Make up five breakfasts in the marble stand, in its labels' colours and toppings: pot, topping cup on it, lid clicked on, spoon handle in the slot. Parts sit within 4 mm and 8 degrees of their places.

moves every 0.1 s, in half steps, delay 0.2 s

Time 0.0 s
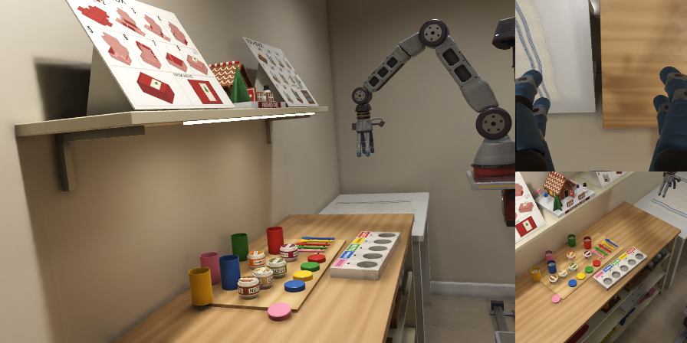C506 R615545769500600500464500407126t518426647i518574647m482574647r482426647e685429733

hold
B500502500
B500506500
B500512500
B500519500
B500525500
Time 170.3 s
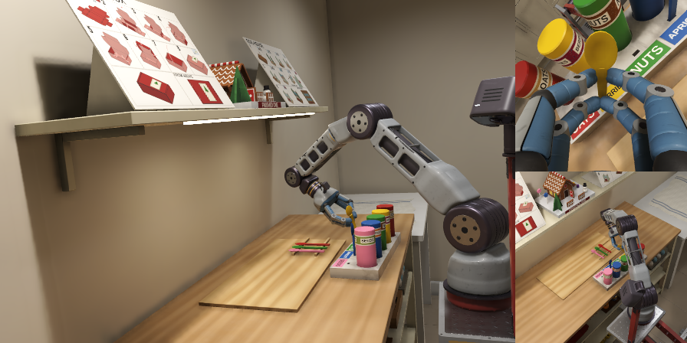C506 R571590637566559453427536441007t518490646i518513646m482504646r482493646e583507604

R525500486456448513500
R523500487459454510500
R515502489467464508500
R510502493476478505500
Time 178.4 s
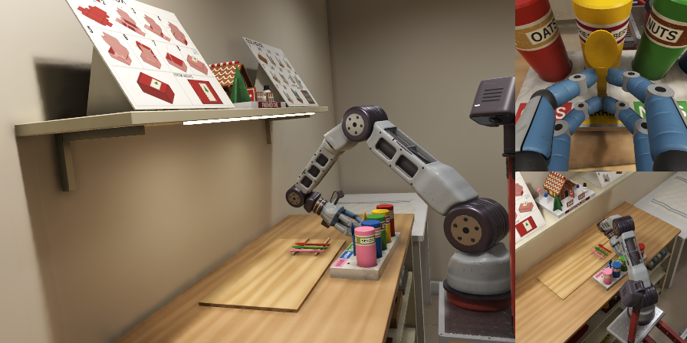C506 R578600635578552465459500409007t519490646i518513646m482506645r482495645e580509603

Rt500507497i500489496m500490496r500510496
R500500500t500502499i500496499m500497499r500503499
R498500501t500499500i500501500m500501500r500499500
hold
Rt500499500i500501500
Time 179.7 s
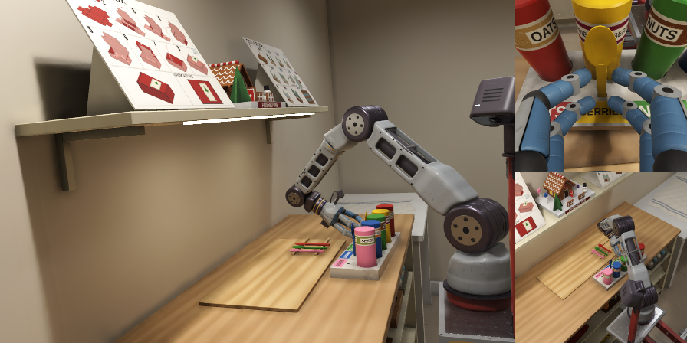C506 R578600635578552465459500409021t519482647i518520646m482516646r482484646e580509603

Rm500501500
hold
R502498499502500506500
R505496496503500510500
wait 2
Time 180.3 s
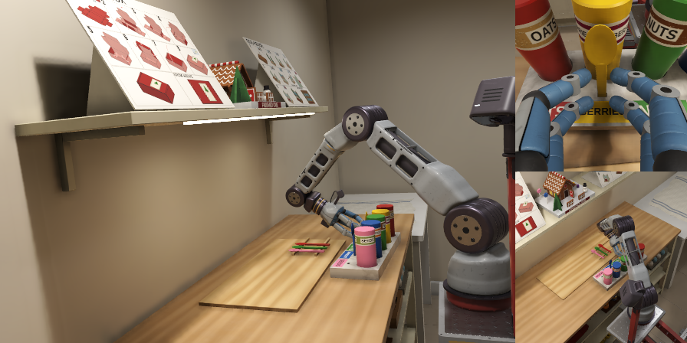C506 R578600635576555465459500409020t519482647i518518646m482517647r482482647e581507601

hold
hold
Rt500504500i500497500m500496500r500504500
Rt500505500i500496500m500495500r500505500
Rt500505500i500496500m500495500r500505500
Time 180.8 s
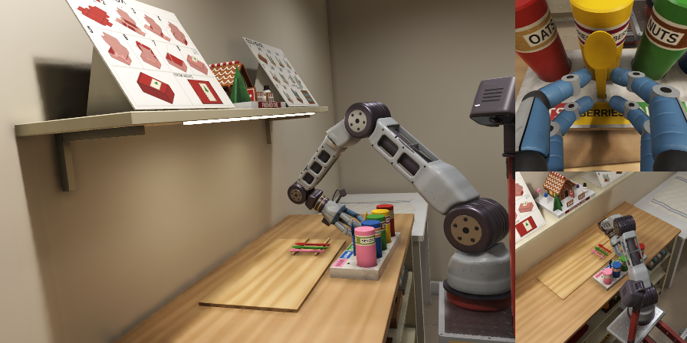C506 R578600634575556465459499409019t519483647i518518646m482517647r482483647e581506601

Rt500505500i500496500m500495500r500505500
Rt500505500i500496500m500495500r500505500
Rt500503500i500498500m500495500r500505500
Rt500500499i500501500m500495500r500506500
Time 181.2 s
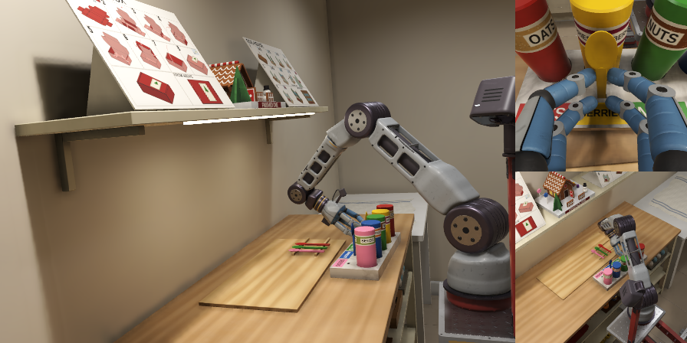C506 R578600634575556465459499409009t519488647i518514647m482511647r482489647e581506601

Rm500495500r500506500
Rt500506498i500493498m500496498r500505498
Rt500510497i500487495m500491495r500509495
Rt500513495i500483493m500486492r500513492
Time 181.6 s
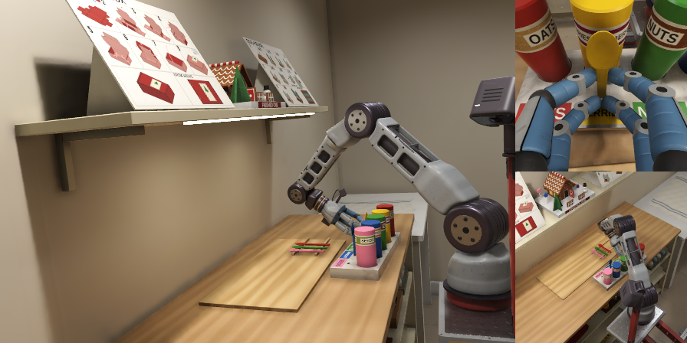C506 R578600634575556465459499409010t519489646i518515647m482507647r482494647e581506601

Ri500483493m500487493
hold
hold
R499500502499500496500
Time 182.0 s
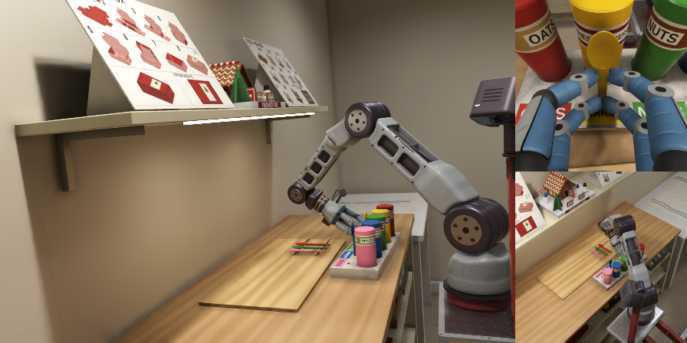C506 R578600634575556465459499409007t519491646i518514647m482506645r482495645e581506601

R497502505498500492500
R499504504
R501504502
R500504500
hold
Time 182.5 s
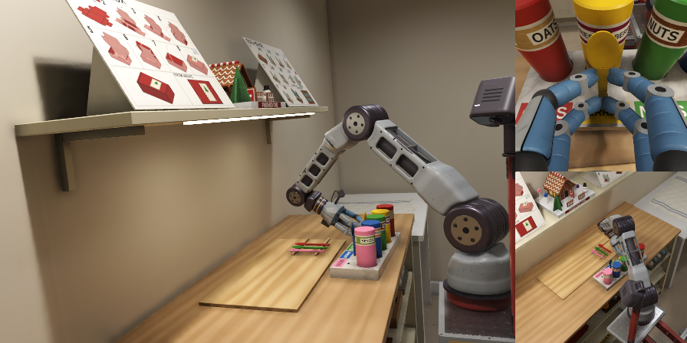C506 R578600635577553465459500409006t519491646i518514647m482506645r482495645e580508602

hold
Rt500508497i500487496m500491496r500509496
R498500501t500503499i500496499m500497499r500503499
Rt500499500i500501500m500501500r500499500
hold
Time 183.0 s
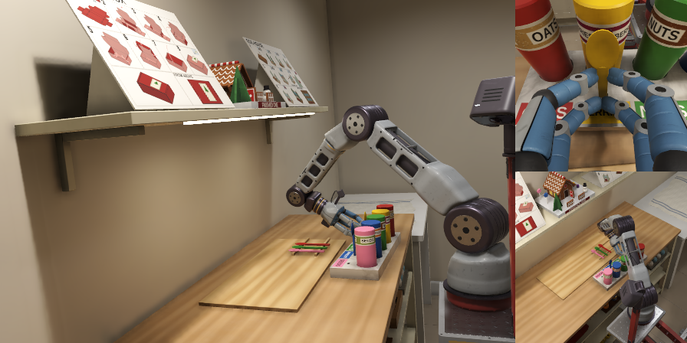C506 R578600635577553465459500409007t519490647i518514647m482506646r482494646e580509603

Rt500499500m500501500
Ri500501500r500499500
Rt500497500i500503500m500503500r500497500
Rt500493499i500507499m500508500r500491500
Ri500506499m500509500r500491500
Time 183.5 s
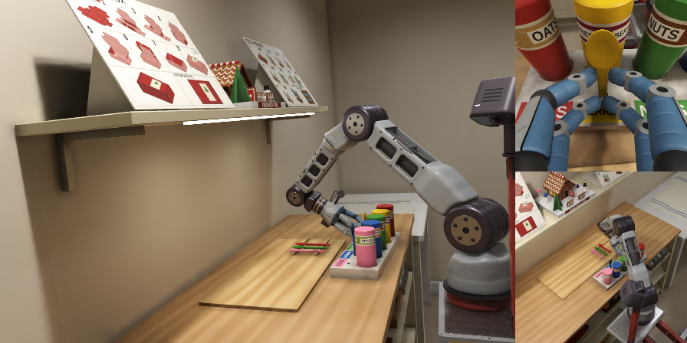C506 R578600635577553465459500409011t519489647i518516647m482508646r482492646e580509603

Rt500496500i500503500
Ri500499501m500504501r500496501
hold
Rt500498500i500499500m500503501r500497501
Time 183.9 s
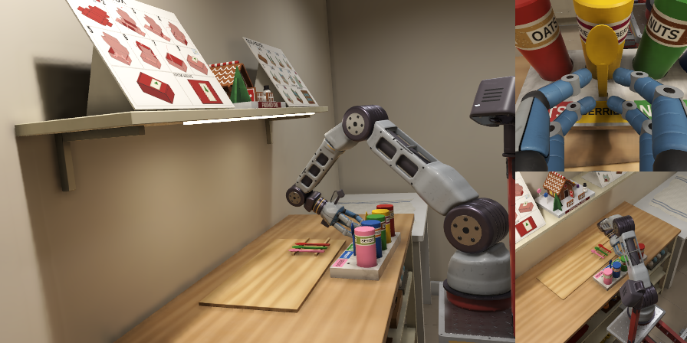C506 R578600635577553465459500409023t519482646i518521646m482516646r482484646e580509603

hold
Rr500498500
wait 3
R501498498501502504500
R505496494502502508500
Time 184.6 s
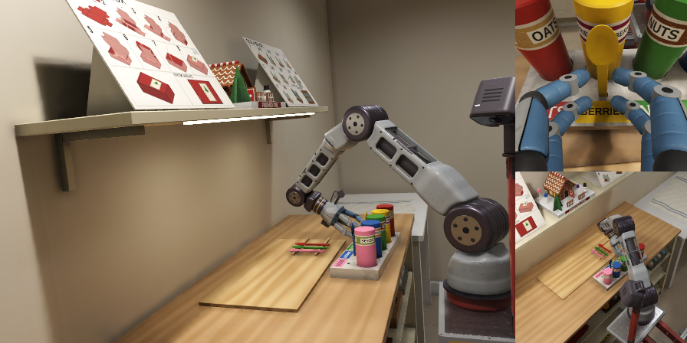C506 R578600635577553465459500409024t519480646i518520647m482519647r482481647e580509603

hold
hold
hold
hold
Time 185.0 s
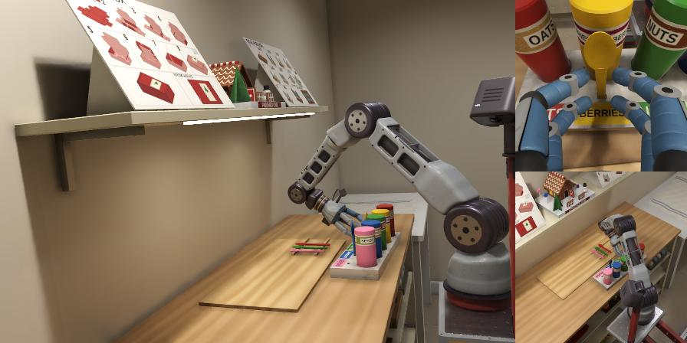C506 R578600634575556465458499409024t519480646i518520647m482519647r482481647e581506601

Rt500503500i500496500m500496500r500504500
Rt500505500i500495500m500494500r500505500
Ri500495500r500505500
Rt500505500i500495500m500494500r500506500
Rt500505500i500495500m500494500r500506500
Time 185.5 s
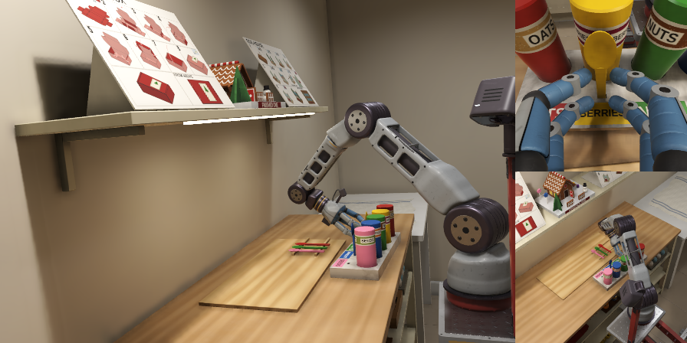C506 R578600634575556465458499409015t519484646i518516647m482515647r482485647e581506601

Ri500495500m500494500r500506500
Ri500497500m500494500r500506500
Rt499499500i500499500m500494500r500506500
Rt499503499i500495498m500497498r500503498
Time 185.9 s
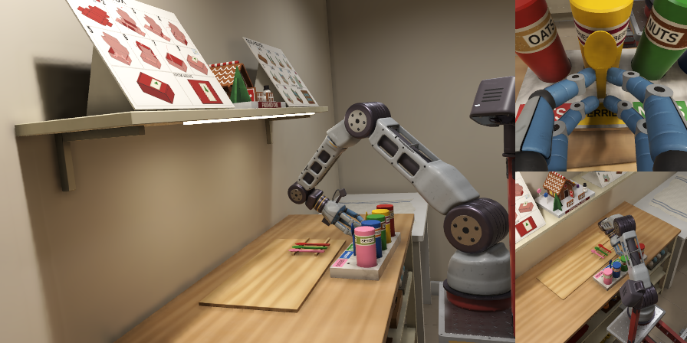C506 R578600634575556465458499409009t519488647i518513647m482508647r482491647e581506601

Rt500507497i500489496m500492496r500507496
Rt500511495i500484493m500487492r500512493
Rt500512495i500484493m500486493r500513493
Ri500484493
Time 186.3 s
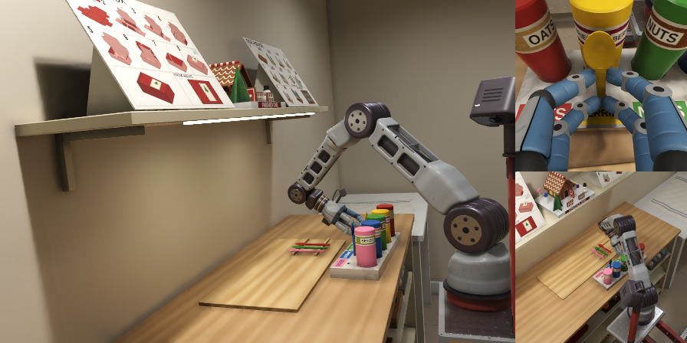C506 R578600634575556465458499409007t518488646i518512647m482505646r482494646e581506601

hold
hold
R496500501498500492500
R492500502494500487500
R494504502495500489500
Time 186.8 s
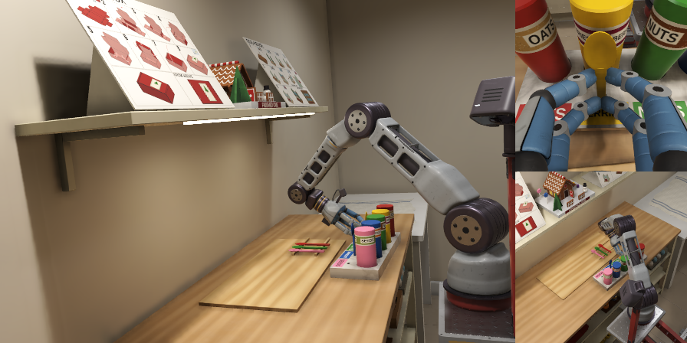C506 R578600634575556465458499409007t518489646i518512647m482505646r482494645e581507602

R498504501
hold
R500502500
hold
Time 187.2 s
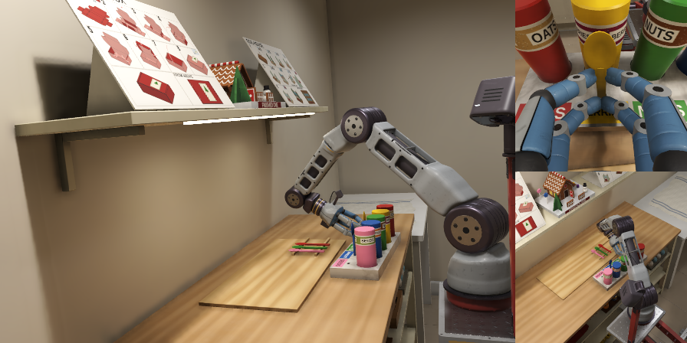C506 R577600635578550463458500409006t518489646i518512647m482505646r482494645e579510603

hold
Rt500505498i500492497m500494497r500506497
R498500501t499500500i500499500m500499500r500501500
Rt500499500i500501500m500501500r500499500
hold
Rt500499500i500501500m500501500r500499500
hold
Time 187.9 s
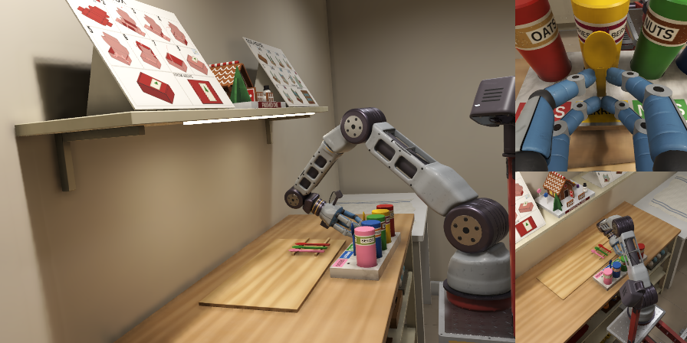C506 R577600635578550463458500409011t518487647i518514647m482507646r482492646e579510603

Rt500495500i500505500m500505500r500495500
Rt500494499i500505499m500509500r500492500
Ri500504499m500509500r500492500
Rt500499500m500507501r500494501
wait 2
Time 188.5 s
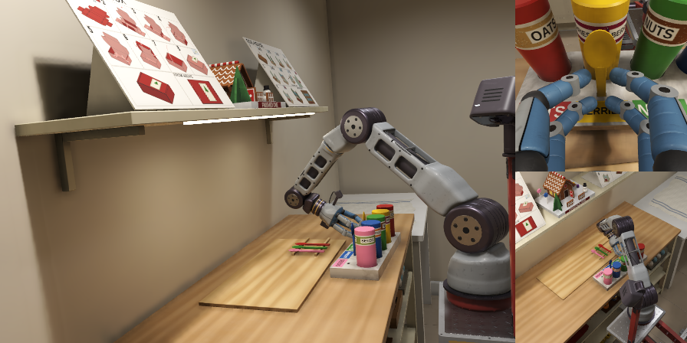C506 R577600635578550463458500409021t518481646i518518646m482515646r482485646e579510603

Rm500501500
Rr500499500
hold
R494494502
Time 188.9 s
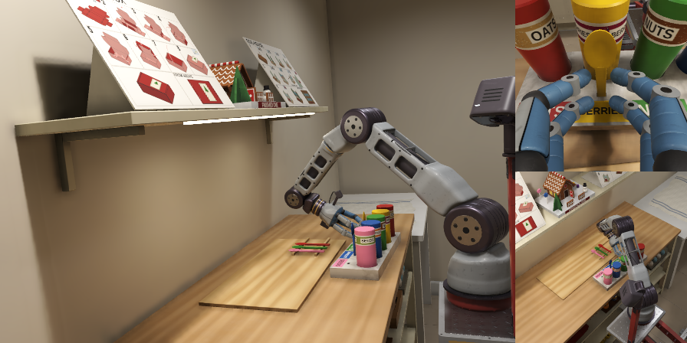C506 R577600635578550463458500409020t518482647i518518646m482517647r482483647e579510603

R483486507
R471476513506506498500
R462466518515516493500
R459466517528528487500
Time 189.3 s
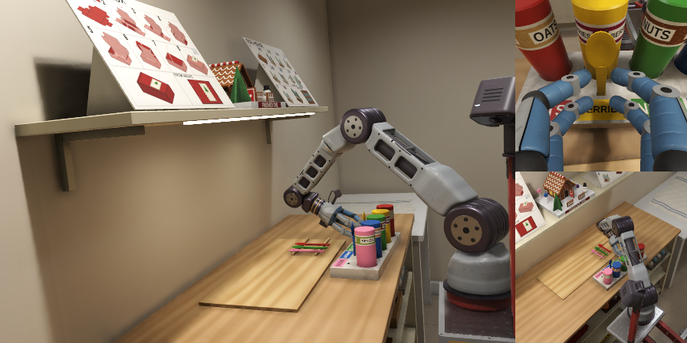C506 R574597636578550463456501410020t518482647i518518646m482517647r482482647e578511603

R464480511537540483500
R469492509542548481500
R473498508544550480500
R475502506547550482500i500499500
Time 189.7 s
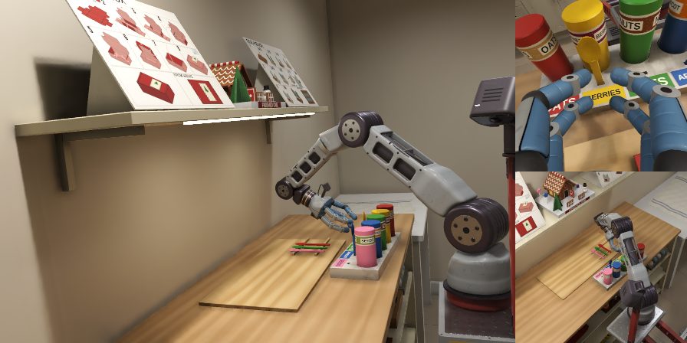C506 R567593638574552457439523424020t518482647i518518646m482517647r482482647e577514606

R476504505546548480500
R477504507544548480500
R476504505545550482500
R476502505545550482500
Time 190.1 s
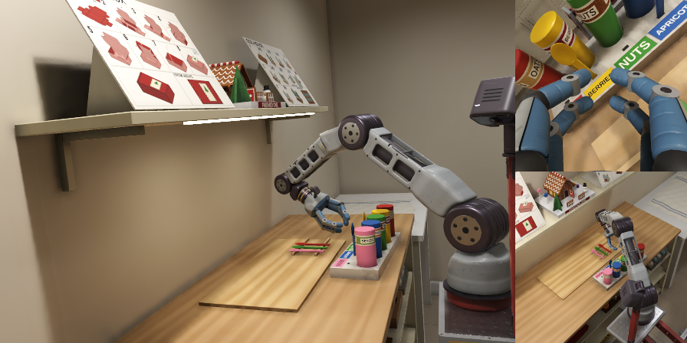C506 R561593640565558450424553462019t518482647i518518646m482517647r482482647e577516608

R476502505544550480500
R476504505546548480500
R478504503546548480500
R476504503545550482500
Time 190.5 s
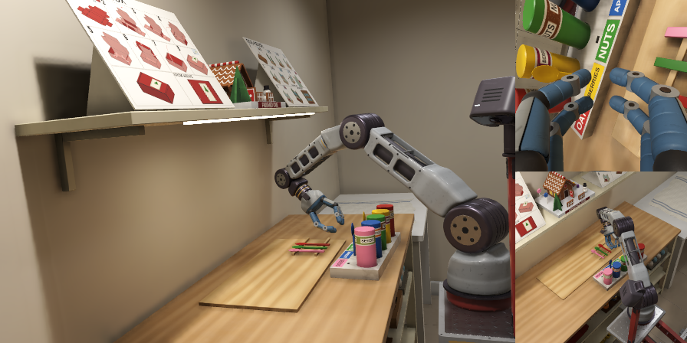C506 R556594641554567449427568510019t518482647i518517646m482517647r482482647e579514607

R476504505545550482500
R476502503546548480500
R476504503546548480500
R476504503547550482500
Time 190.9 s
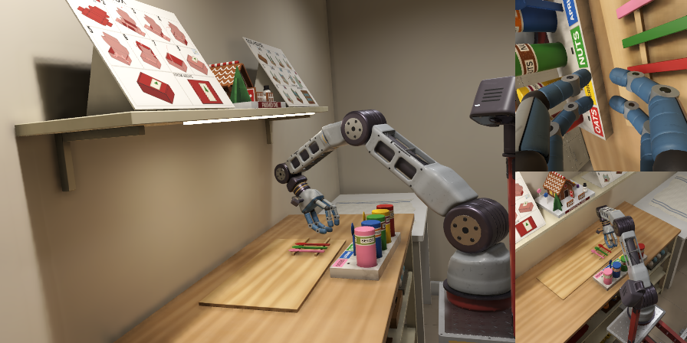C506 R550595642546577456452564561019t518482647i518517646m482517647r482482647e579511605

R476504503547550482500
R474504504544550480500
R474504504544548480500
R474506504547548482500
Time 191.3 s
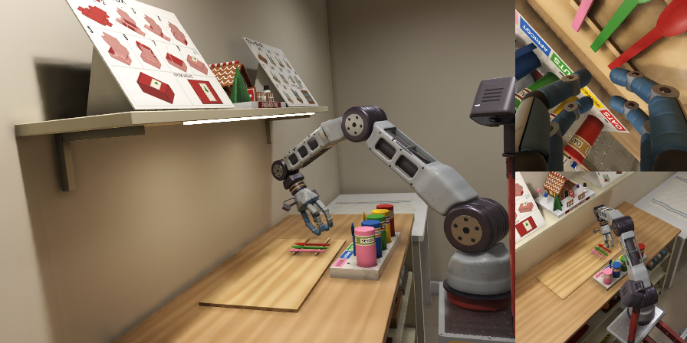C506 R545596643543583465483545587019t518482647i518517646m482517647r482482647e578509601

R471508502547548482500
R473510502541544483500
R480512502533536486500
R488506502522524491500
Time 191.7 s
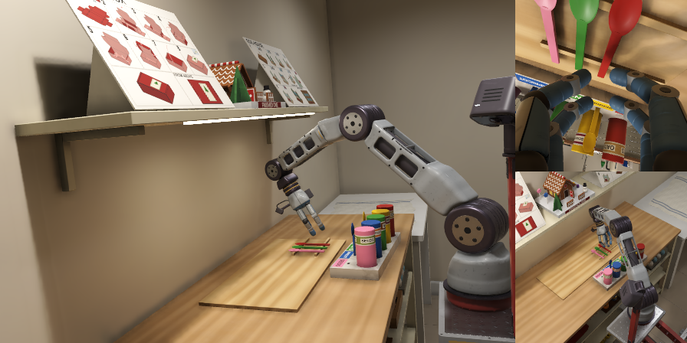C506 R539598644545587478520514597019t518482647i518517646m482517647r482482647e575509598

R494504502
R498500501502502499500
hold
hold
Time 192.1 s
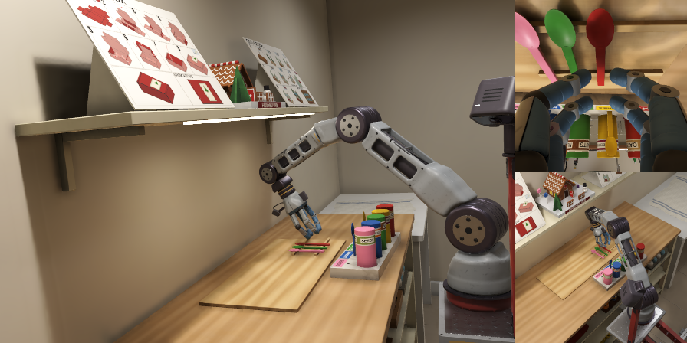C506 R537599644547587483534500594019t518482647i518517646m482517647r482482647e574509597

R502518499500502500500
R502536501
R501542502500502500500
R500534500
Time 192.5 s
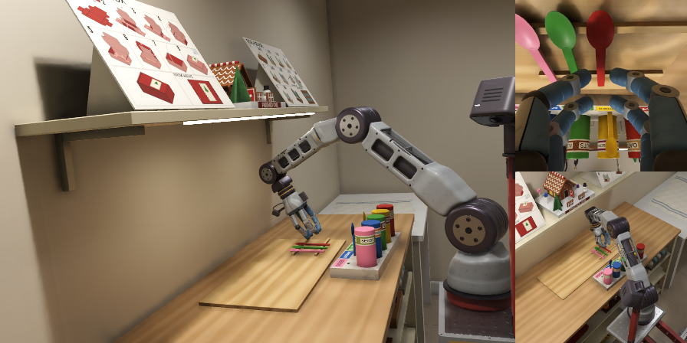C506 R537601644546587482535500594019t518482647i518517646m482517647r482482647e573511598

R500520500
hold
R500500500
hold
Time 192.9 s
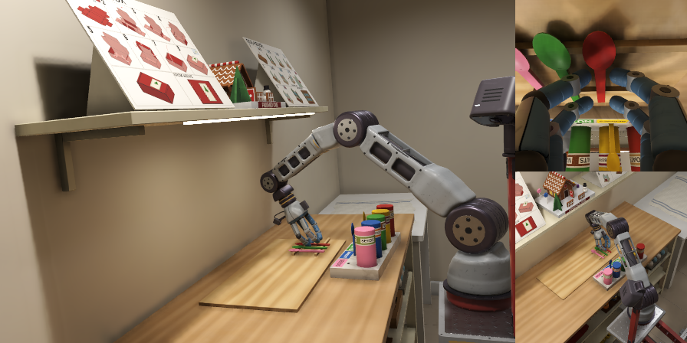C506 R537607644546587482536500593019t518482647i518517646m482517647r482482647e572512599

Rt500502500i500499500m500498500r500502500
Rt500505500i500496500m500495500r500505500
R500498500
Rt500505500i500496500m500495500r500505500
R500496500t500505500i500496500m500495500r500505500
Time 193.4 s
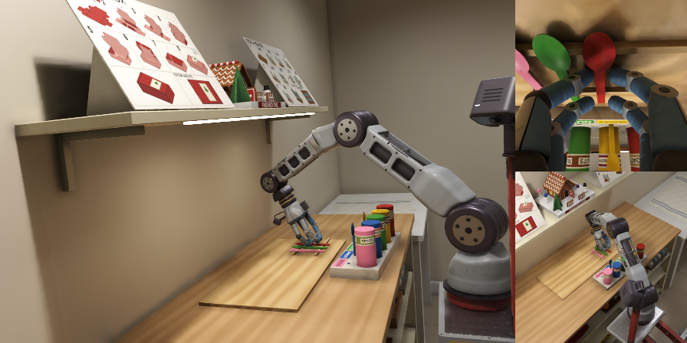C506 R537607644546587482536500593013t518486647i518515646m482514647r482486647e572512599

R507484502497494505500t500505500i500495500m500495500r500505500
R514468504490486509500t501500500i500501500m500495500r500505500
R526464509477472513500m500495500r500505500
R533470513465460517500t500502499i500497499m500497500r500503500
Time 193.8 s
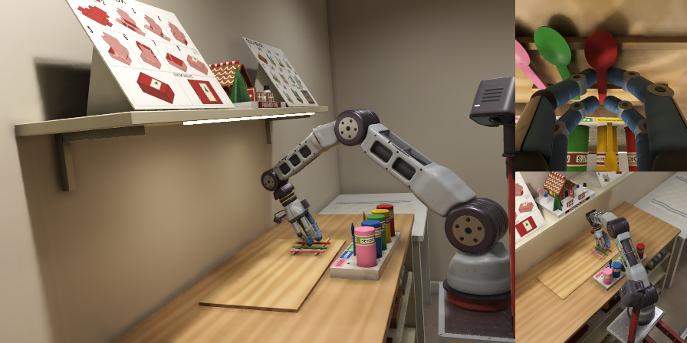C506 R538604644544588482531504595009t518489647i518514647m482509647r482491647e574509598

R540476515458454521500t500507497i500491497m500495497r500505497
R543482516456450522500t500511496i500485495m500490494r500510494
R543488516455448522500t500512495i500482493m500486493r500514493
R542490514455448522500i500483493r500513494
